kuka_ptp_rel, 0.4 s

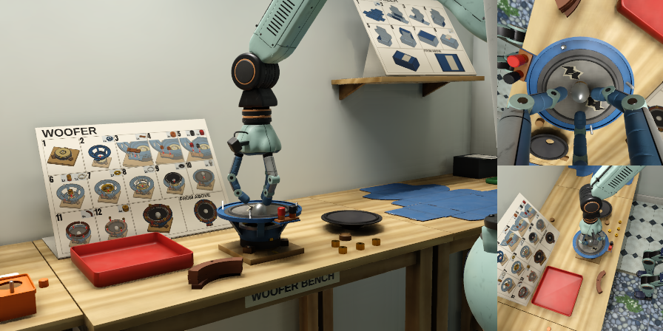R joints -17 32 101 -4 40 24, 472 146 117, 0 0 -100, 100 -9 0, 38, tips 0 -29 146, 23 13 146, -23 13 146. Torso joints 280. Base. Camera -349 746 321, 81 -57 -14, -58 -82 -3

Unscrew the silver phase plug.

PTP_REL {A1 0.08, A2 2.51, A3 0.09, A4 -0.21, A5 -2.62, A6 0.18}
GRIP(40.8)
